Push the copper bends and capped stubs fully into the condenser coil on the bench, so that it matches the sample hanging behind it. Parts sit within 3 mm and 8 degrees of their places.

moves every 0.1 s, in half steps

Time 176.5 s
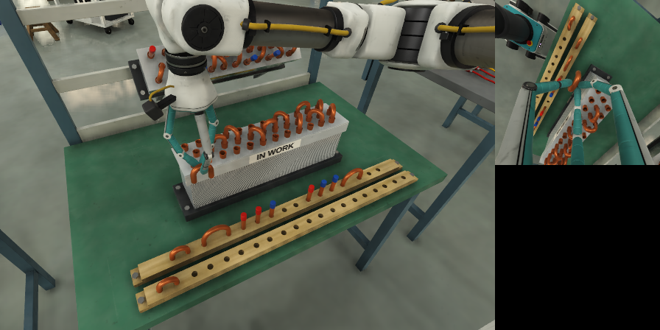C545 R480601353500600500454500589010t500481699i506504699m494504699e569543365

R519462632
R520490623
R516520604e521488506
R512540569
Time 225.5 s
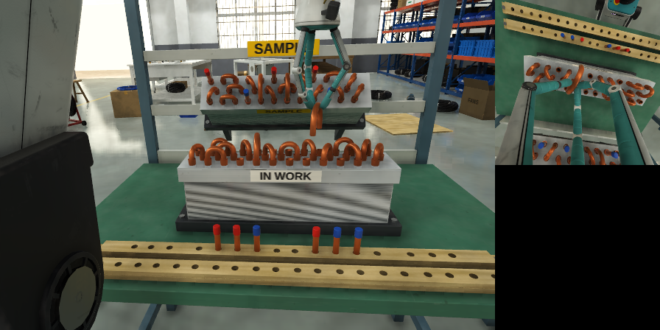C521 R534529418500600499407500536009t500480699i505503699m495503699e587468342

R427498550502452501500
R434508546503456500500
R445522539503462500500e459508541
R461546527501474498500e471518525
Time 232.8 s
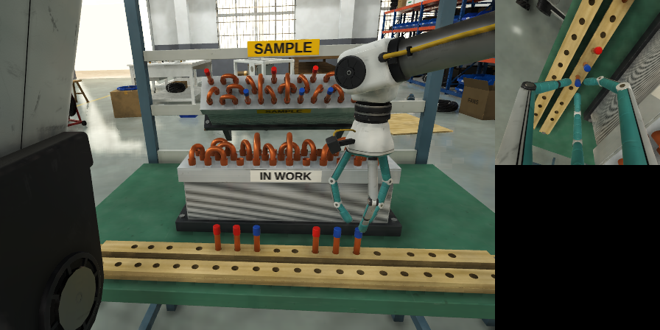C521 R554582386500600500508500600030t500479700i519511700m482511699e599481311

hold
hold
hold
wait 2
R498510499
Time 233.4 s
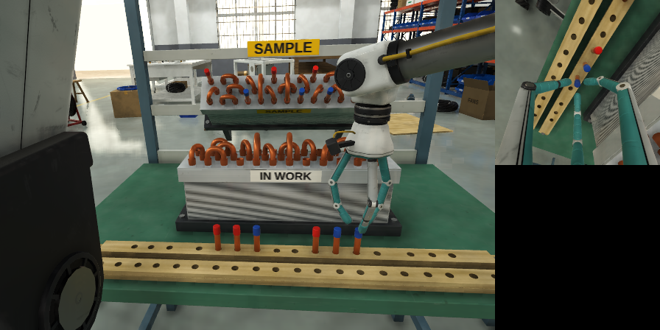C521 R554583386500600500508500600030t500479700i519511700m482511699e599481311

R498522499
R498528499e496506505
R497526497e497504503
R497518497
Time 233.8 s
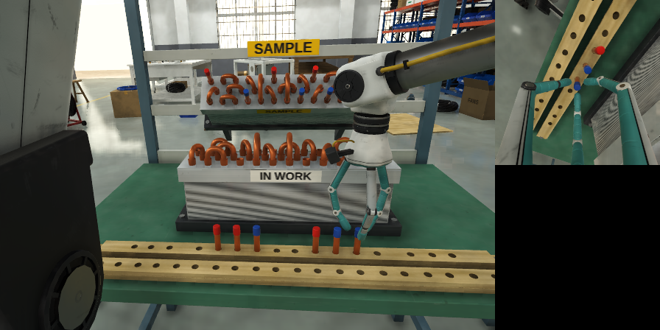C521 R554587386500600500508500600030t500479700i519511700m482511699e599482312

hold
R500504497
hold
Rt500503500i498499500m502499500
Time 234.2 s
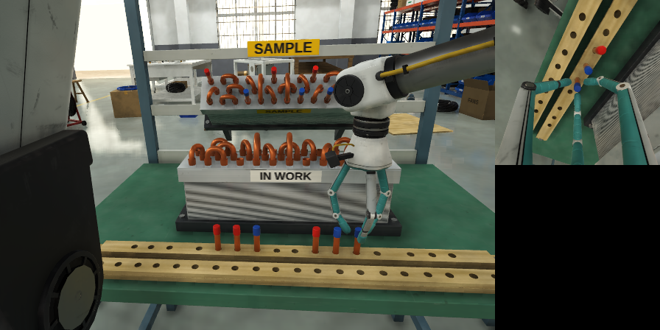C521 R555589386500600500508500600030t500479700i519511700m482511699e598482312

Rt500505500i496497500m504498500
Rt500505500
Rt500505500i496497500m504498500
Rt500505500i496498500m504498500
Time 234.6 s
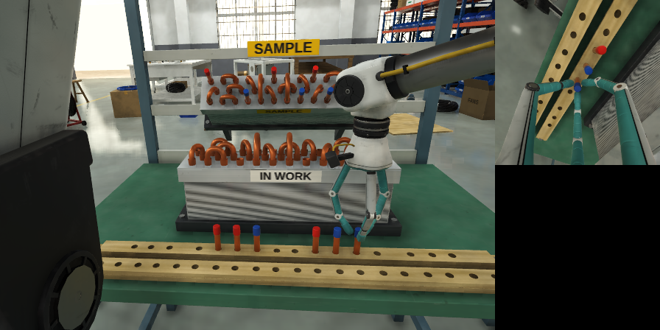C521 R555589386500600500508500600018t500486699i514507699m486508699e598482312

Rt500505500i496498500m504497500
Rt500505500i496498500m504497500
Rt500501500i495498500m500499500
Rt500504498i495497498m505497498
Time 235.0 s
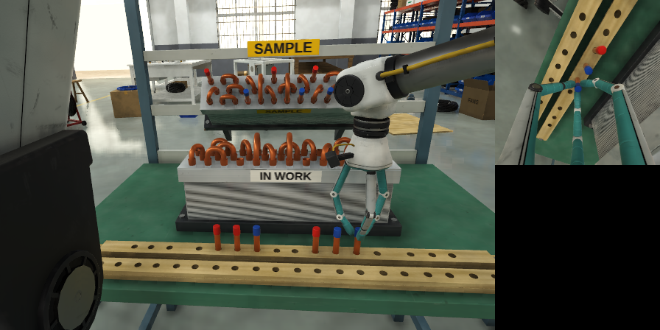C521 R555588386500600500508500600012t500488700i511506700m488507700e599482312

Rt500507497i491495496m510495496
R498496499t500506498i494496497m509496497
R498484499t500504499i495497498m507496498
R497470497m506496498
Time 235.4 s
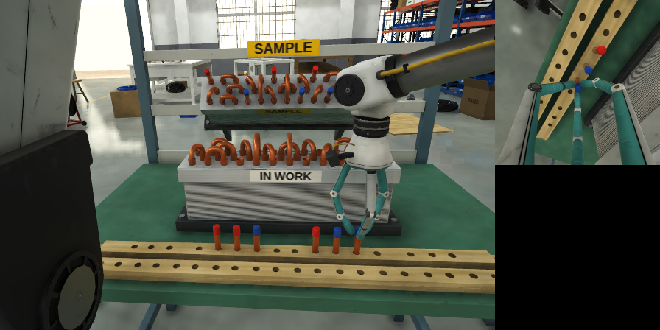C521 R555588386500600500508500600011t500489699i511506700m489507700e599482312

R498444499i494497498
R498420499
R497392503
R497374503t500505498m507496497
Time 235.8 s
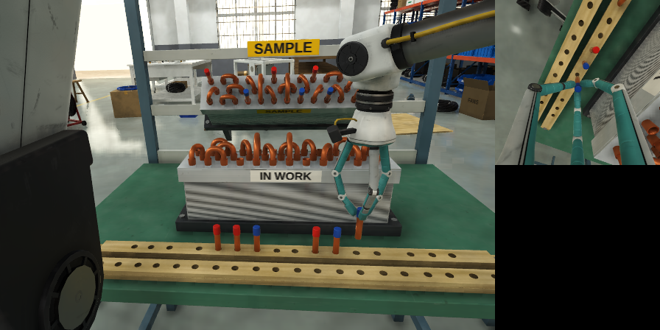C521 R555575386500600500508500600011t500489699i511506700m489506700e600478311

R496364510i493496497
R496362517
R495362530m508496497
R494366540t500506498i492496497m508495497e498464530
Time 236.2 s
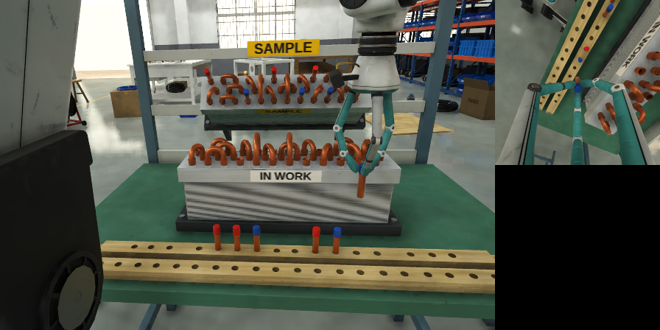C521 R554552390500600501508499600011t500489699i511506699m489507699e602472311

R492370552
R493378563
R492394583m509495497
R488418599
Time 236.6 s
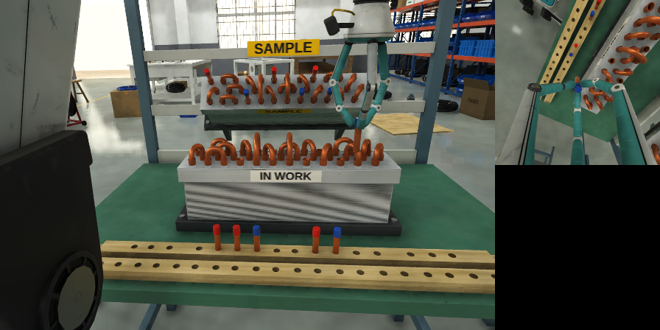C521 R554533401500600500508500600011t500489699i511506699m489506699e600467319

R486458604
R487498597
R491538569
R494562537
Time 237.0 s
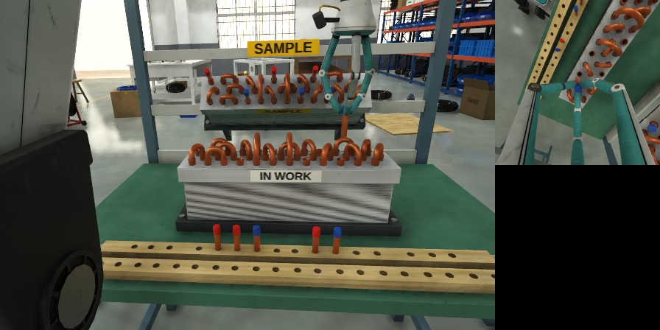C521 R552534416499600499508501600011t500489699i511506699m489507699e592469333

R496564510
R497550500
R497530497
R498514499
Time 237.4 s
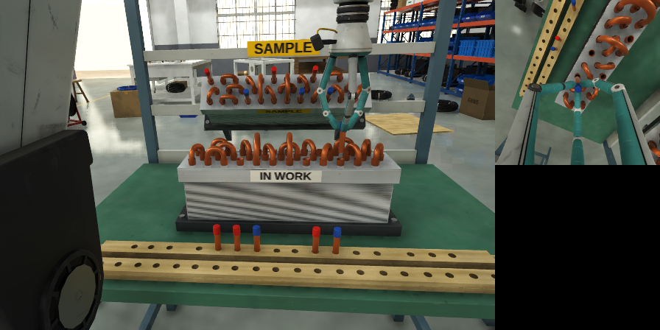C521 R552542417500600500508500600011t500489699i511506699m489507699e591473334

hold
hold
hold
R497498497
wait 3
R498502499
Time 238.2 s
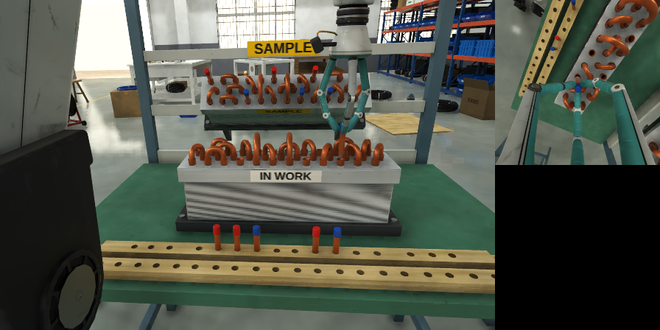C521 R552543417500600500508500600011t500489699i511506699m489507699e591474334

R498508499
R498514499
R498514499
R497514497
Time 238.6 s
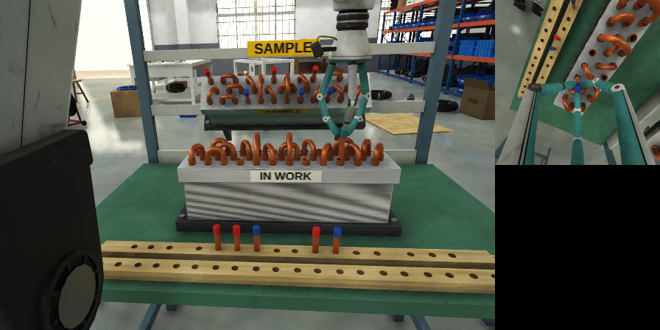C521 R552545417500600500508500600011t500489699i511506699m489507699e591474334

R497512497
R497512497
R498512499
R498508499
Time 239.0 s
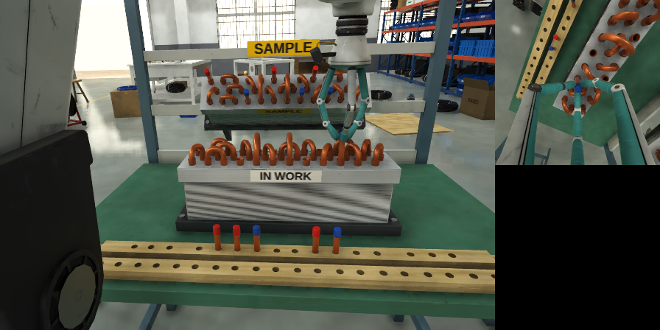C521 R552547417500600500508500600011t500489699i511506699m489507699e591475334

R497506497
hold
hold
hold
R498498499
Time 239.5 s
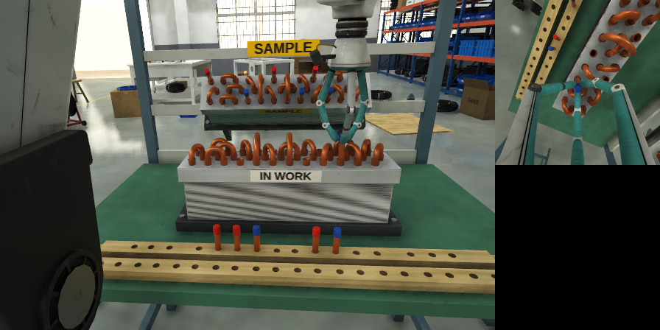C521 R552548417500600500508500600011t500490699i511506699m489507699e591476333

hold
Rt500503499i496498498m504497498
Rt500499500i500500501m500500501
Ri501500500m499501500
Rt500498500i501501500m499501500
Rt500498500i502501499m498501499
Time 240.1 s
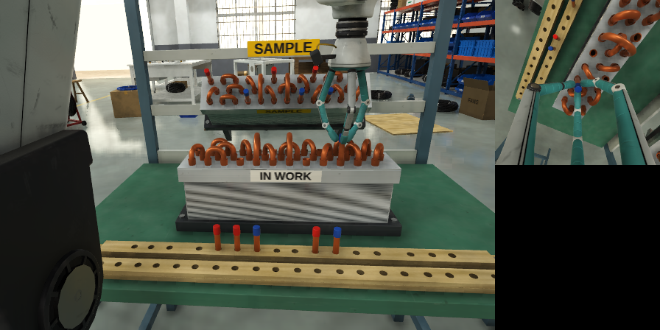C521 R552548417500600500508500600014t500488699i512507700m488507700e591476333

Rt500497500i502502500m498501500
Rt500495500i504503500m496502500
Rt500495500
hold
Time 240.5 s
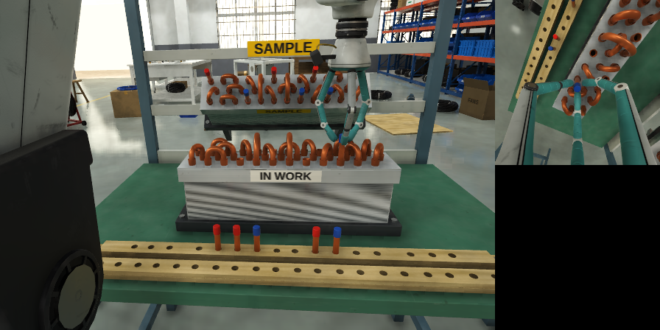C521 R552548417500600500508500600023t500482699i516509699m484509699e591476333

hold
R498490499
R498478499
R491462489t500497500i502501500m498501500e508482494
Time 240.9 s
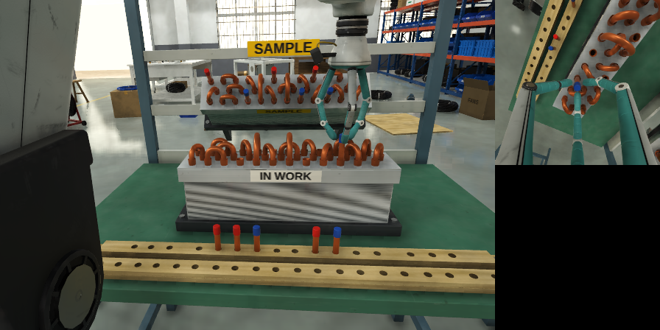C521 R552547417500600500508500600025t500481699i516510699m483510699e591475333

R478448470e513476488
R459458443i502501500
R442482420
R434522405
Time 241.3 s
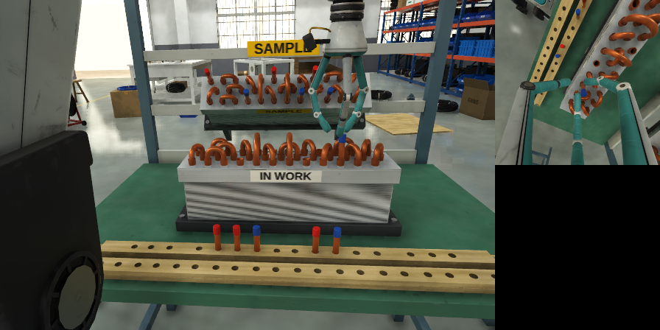C521 R546541408500600500508500600030t500478699i519511699m482511699e593472330

R435558407
R446584416
R457604428
R466614439
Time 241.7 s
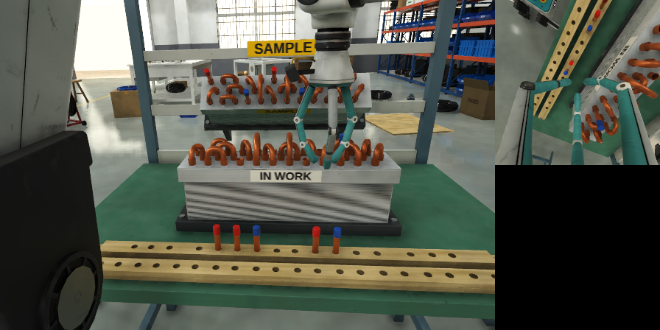C521 R537555395500600500508500600030t500478699i519511699m482511699e595477325

R471620448e500538476
R476618458
R481612470
R489594480
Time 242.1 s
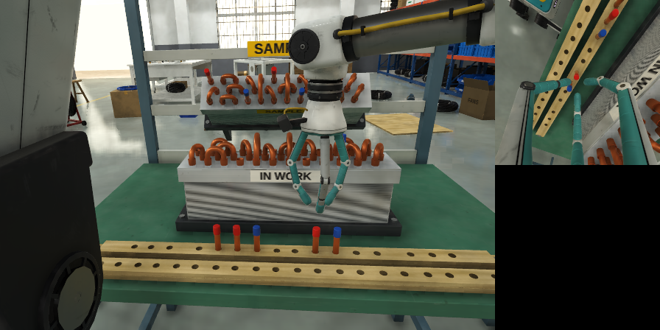C521 R534575388500600500508500600030t500478699i519511699m482511699e594484322

R494568489
R497542495
R497520497
R498508499
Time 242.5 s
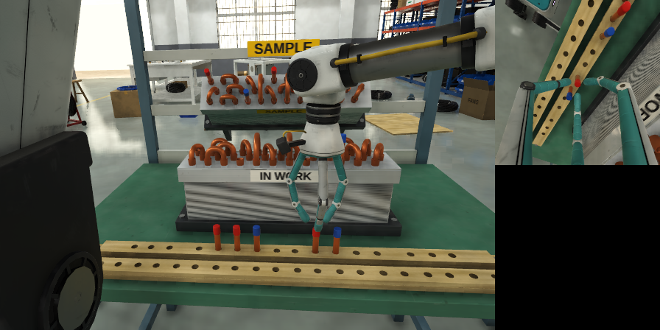C521 R534582387500600500508500600030t500478699i519511699m482511699e593488322

hold
hold
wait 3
R498510499
R498520499
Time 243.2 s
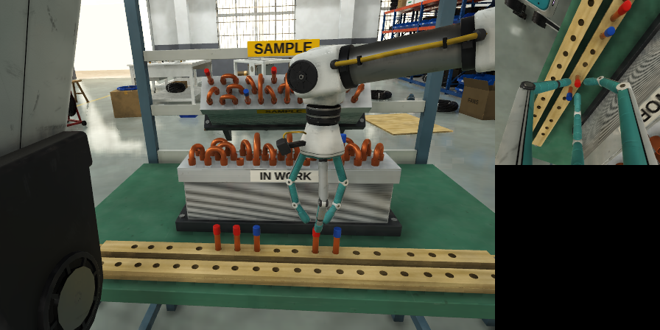C521 R534583387500600500508500600030t500478699i519511699m482511699e593488321

R497528497
R496526499
R497518500
R497510500
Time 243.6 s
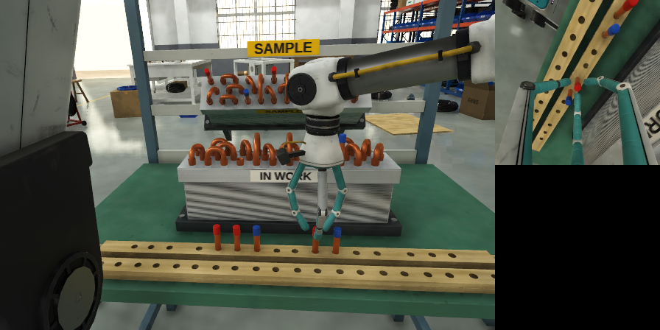C521 R534588387500600500508500600030t500478699i519511699m482511699e592490322

hold
hold
hold
Rt500504500i496497500m504498500
hold
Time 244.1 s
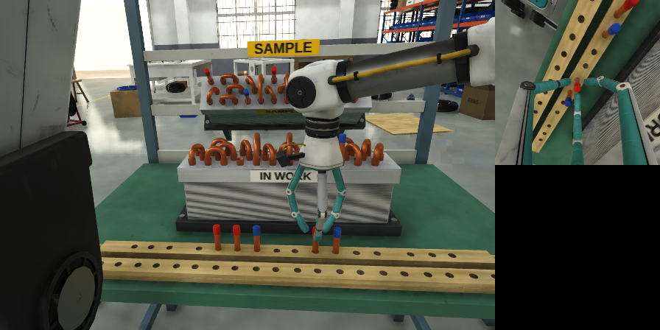C521 R534588388500600500508500600028t500479699i518510699m482510699e592490322

Rt500504500i496498500m504498500
Rt500504500i496498500m504497500
Rt500504500i496498500m504497500
Rt500504500i496498500m504497500
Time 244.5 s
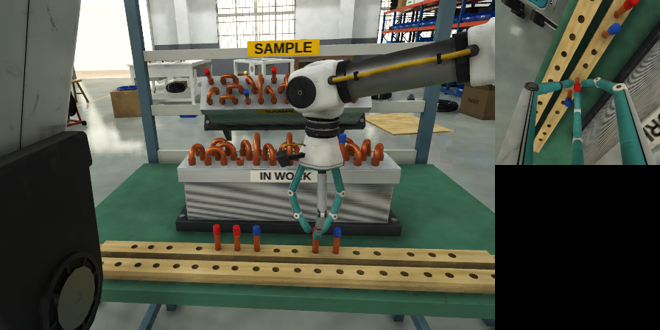C521 R534588388500600500508500600016t500485699i512507699m488507699e592490322

Rt500504500i496498500m504498500
Rt500504500i496497500m505498500
Rt500502499i496497498m505498498
Rt500505498i491494496m509494496
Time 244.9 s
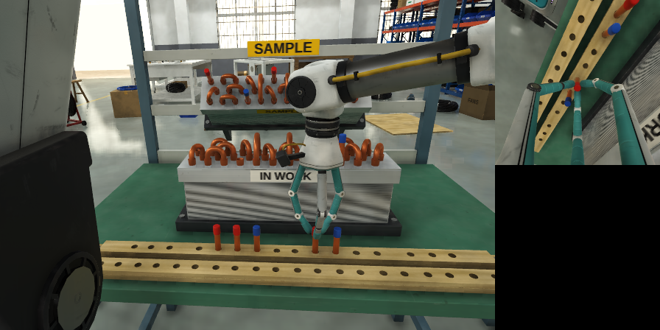C521 R534588388500600500508500600012t500487700i511506700m490506700e592490322

R498492499i491495496
R498478499t500506498m508496497
R498454499i492496497
R498426499
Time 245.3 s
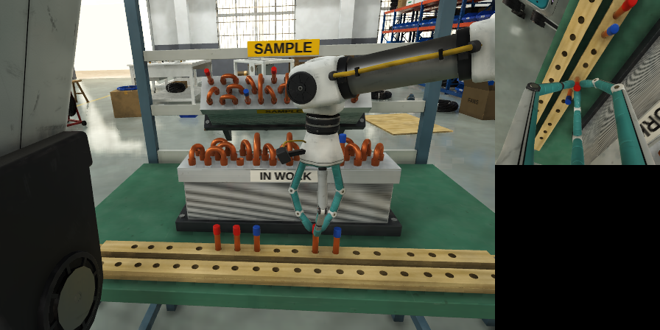C521 R534586387500600500508500600011t500487699i510506699m490505699e593489321

R497398500
R499374502e520446499
R501360508e519440503
R501354517
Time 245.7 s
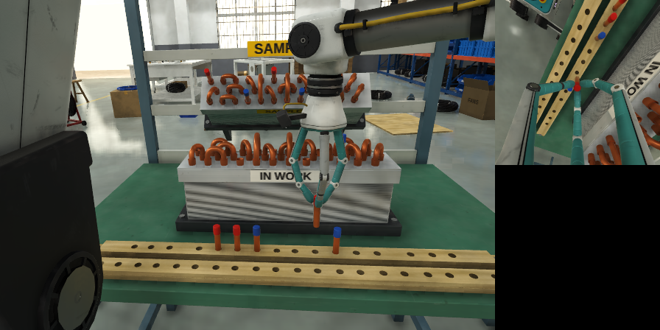C521 R534568388500600501508499600011t500487699i510506699m490505699e595482321

R503356527
R504358538
R509364550
R512372566
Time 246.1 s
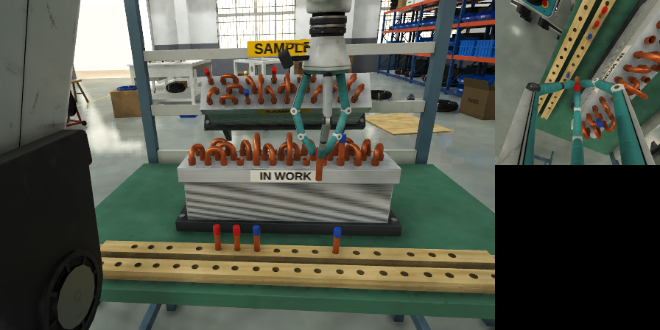C521 R535544394500600501508500600011t500487699i510506699m490505699e596474325

R516390585
R521416606e468474567
R525444623e458482575
R529468634e450488579
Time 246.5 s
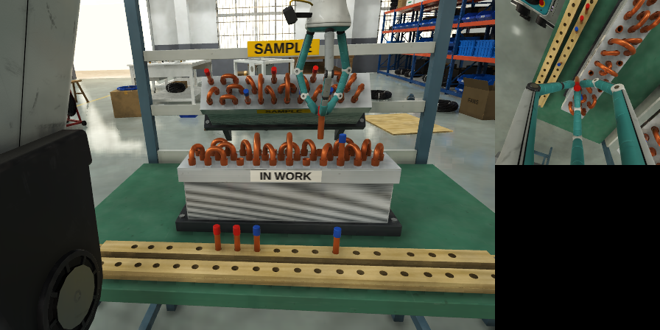C521 R538529410499600500508500600011t500487699i510506699m490505699e591470336

R527492630m507495497e446496577
R527512619
R519538591
R512560556
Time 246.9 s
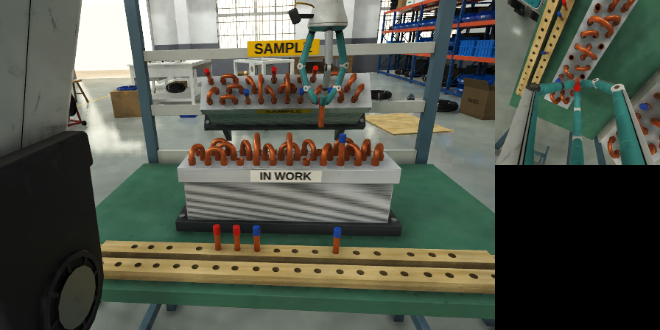C521 R543530430499600499508501600011t500487699i510506699m490505699e581470348

R505572525
R500564506
R498542499
R498524496
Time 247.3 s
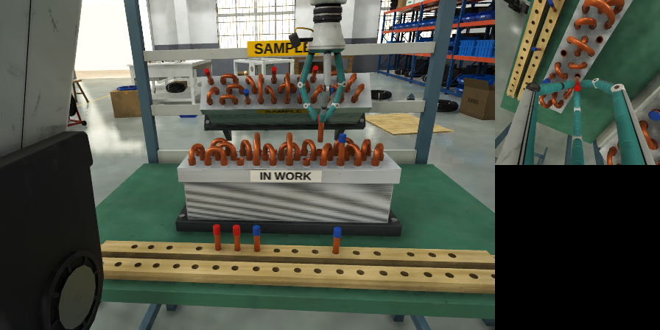C521 R544541434500600499508501600011t500487699i510506699m490505699e579474349

hold
hold
hold
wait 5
R497502500
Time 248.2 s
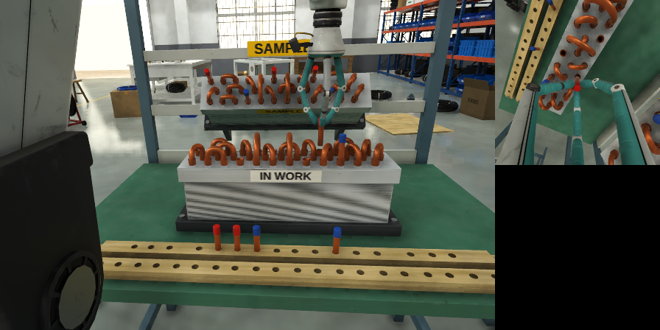C521 R544543434500600500508500600011t500487699i510506699m490505699e580475349

R499508502
R497512500
R498514499
R498512499
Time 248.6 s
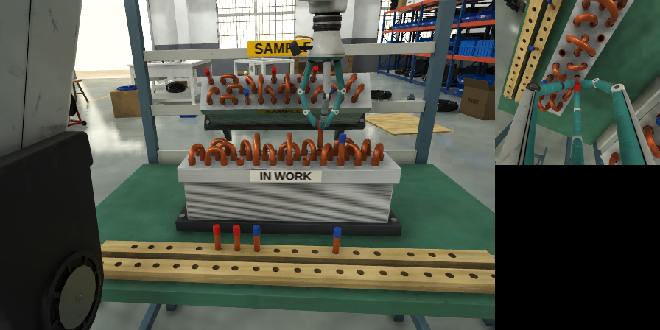C521 R544545434500600500508500600011t500487699i510506699m490505699e579476349

R498512499
R498512499m508496497
R497512497
R497510497
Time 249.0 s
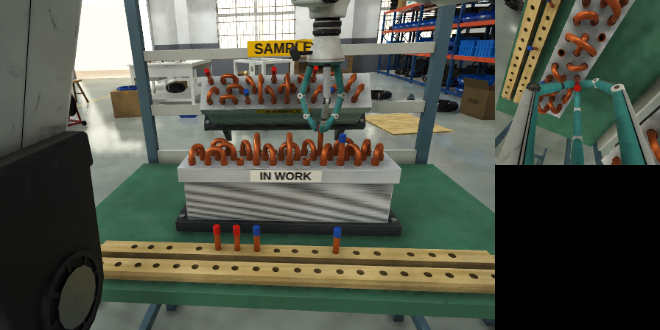C521 R544547434500600500508500600011t500487699i510506699m490505699e579477349

R497506497
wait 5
R497500497
hold
hold
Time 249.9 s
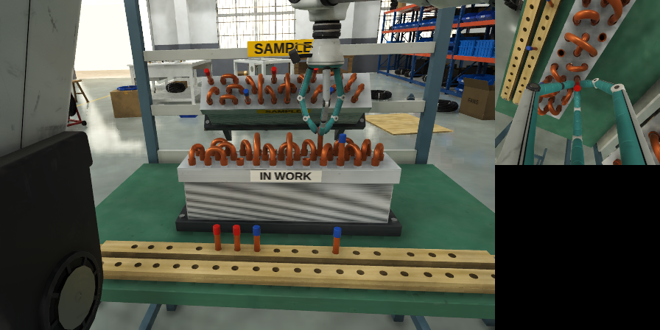C521 R544548434500600500508500600011t500487699i510506699m490505699e579477349

Rt500502499i496498498m504498498
Rt500499500i500500501m500500501
Ri501500500m499500500
Rt500499500i501501500m499501500
Rt500498500i502501499m498501499
Rt500497500i503502500
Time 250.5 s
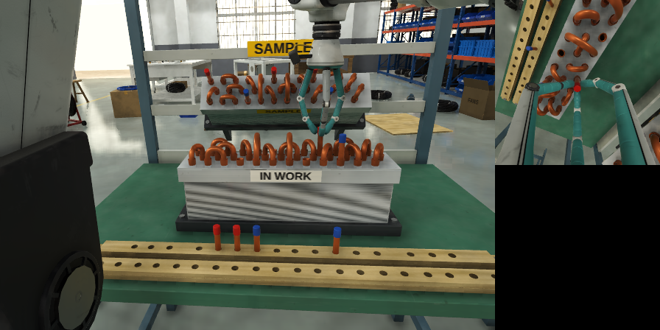C521 R544548434500600500508500600015t500485699i512507699m488506699e579477349

Rt500495500i505503500m495503500
Rt500497500
hold
Rm499501500
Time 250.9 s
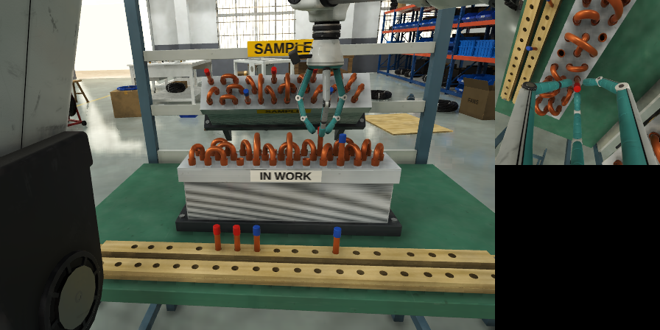C521 R544548434500600500508500600025t500481699i517510699m483509699e579477349

R498490499t500500501
R498478499
R498462485t500497500i502501500m498502500
R499448459
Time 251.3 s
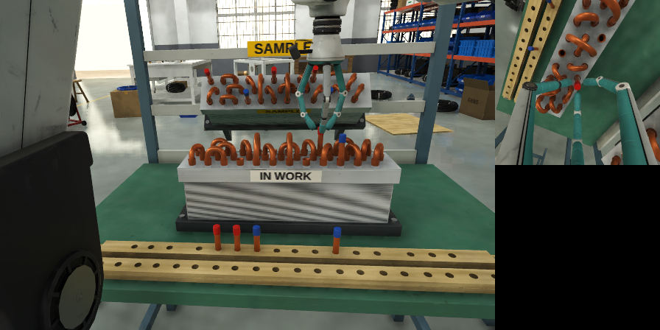C521 R544545433500600500508500600028t500479699i518510699m482510699e579476349

R499450425t500498500m498501500e546476453
R500466394
R500490372
R499510364
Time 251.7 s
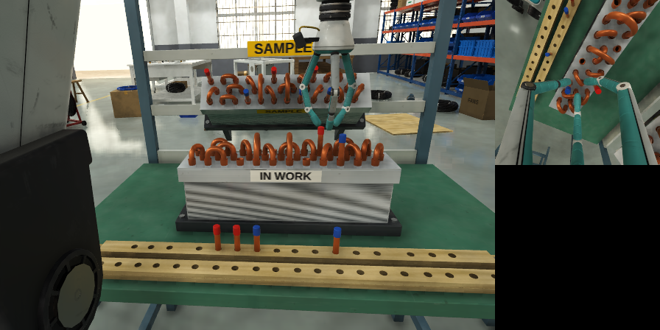C521 R544540420500600501508499600030t500478700i519511699m481511700e588473339

R499532367
R497554378
R496580395
R495602414
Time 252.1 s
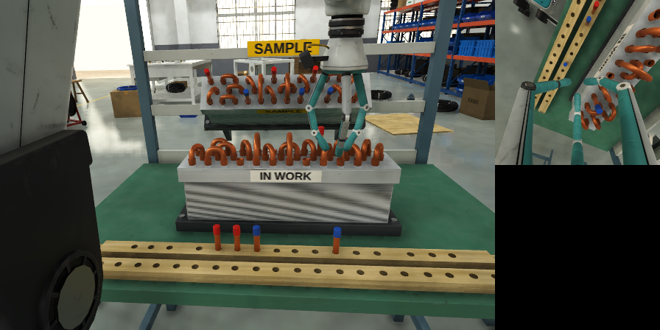C521 R544550398500600501508499600030t500478700i519511699m481511700e596474324

R497616431
R496624441e509526460
R497620452
R498614466
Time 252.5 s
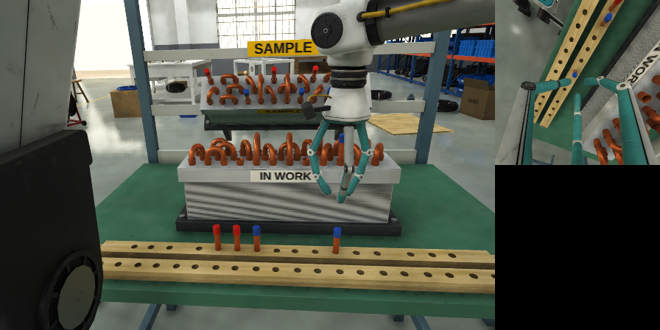C521 R544570388500600500508500600030t500478700i519511699m481511700e598479317

R497596479
R496572489
R498544496
R497522497
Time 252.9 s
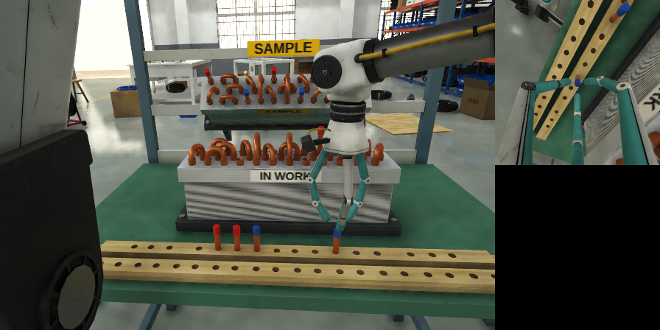C521 R544582386500600500508500600030t500478700i519511699m481511700e597484316

hold
R498502499
hold
hold
hold
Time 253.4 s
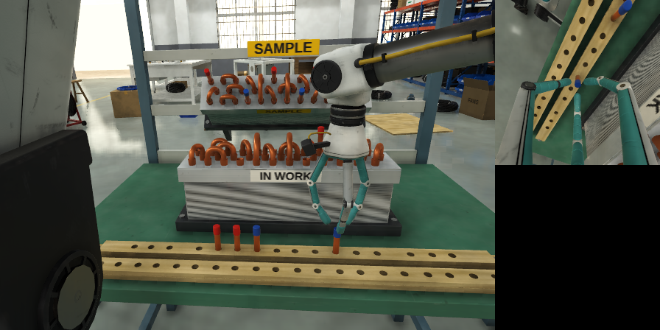C521 R544583387500600500508500600030t500478700i519511699m481511700e597484316

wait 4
R498496499
hold
hold
R497508500
R497520500
R497528497
R497526497
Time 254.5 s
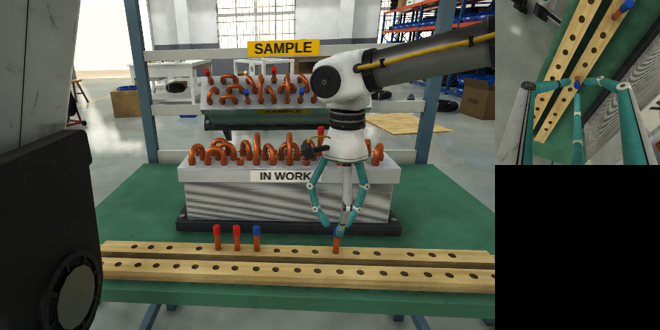C521 R544586387500600500508500600030t500478700i519511699m481511700e596486316

R500516497
R498508499
hold
hold
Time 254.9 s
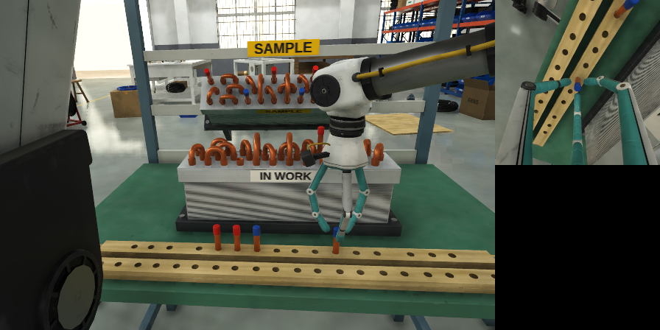C521 R544588387500600500508500600030t500478700i519511699m481511700e596487316

hold
Rt500505500i496498500m504498500
hold
R498498499t500505500i496498500m504498500
Rt500505500i496498500m504497500
